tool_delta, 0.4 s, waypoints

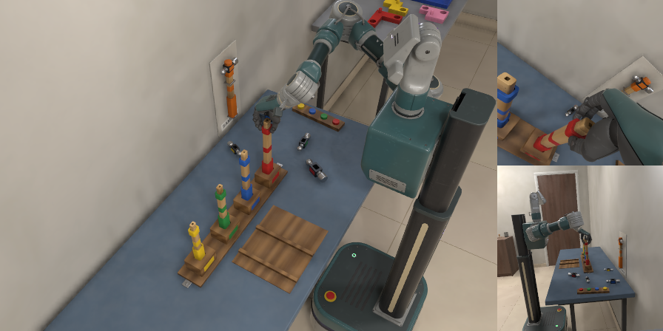R 16 1040 1094, -1 100 0, -85 -1 53, 22, tips 15 29 124, 24 66 125, 6 66 125, -10 42 56, -22 41 51. Base. Camera 1304, -3 74 67, 100 4 0

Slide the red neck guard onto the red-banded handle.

R500500508500500500485t502517495i499492498m499491496r500500500l501500500 B500500500
